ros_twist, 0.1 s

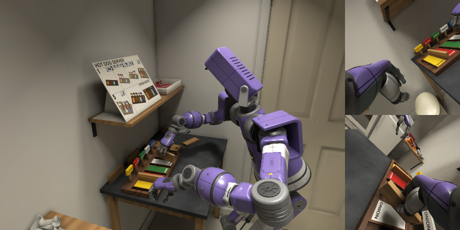R 454 -290 101, 23 -11 -97, 59 80 5, 11, tips 15 33 124, 21 60 125, 4 58 126, -13 56 122. L 504 147 142, 22 -13 -97, -84 48 -26, 25, tips 15 -27 124, 21 -67 125, 4 -67 126, -13 -67 122. Base. Camera 523 907 792, -9 -94 -34, -99 11 -2

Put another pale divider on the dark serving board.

right_twist: {linear: {x: 0.086, y: 0.117, z: -0.030}, angular: {x: -0.01, y: 0.01, z: 0.45}}
right_gripper: {position: 0.000}
right_thumb: {thumb_x: 0.000, thumb_y: 0.000, thumb_z: 0.000}
right_index: {index_x: 0.000, index_y: 0.000, index_z: 0.000}
right_middle: {middle_x: 0.000, middle_y: 0.000, middle_z: 0.000}
right_ring: {ring_x: 0.000, ring_y: 0.000, ring_z: 0.000}
left_twist: {linear: {x: 0.000, y: 0.000, z: 0.000}, angular: {x: 0.00, y: 0.00, z: 0.00}}
left_gripper: {position: 0.025}
left_thumb: {thumb_x: 0.000, thumb_y: 0.000, thumb_z: 0.000}
left_index: {index_x: 0.000, index_y: 0.000, index_z: 0.000}
left_middle: {middle_x: 0.000, middle_y: 0.000, middle_z: 0.000}
left_ring: {ring_x: 0.000, ring_y: 0.000, ring_z: 0.000}
cmd_vel: {linear: {x: 0.000, y: 0.000}, angular: {z: 0.00}}
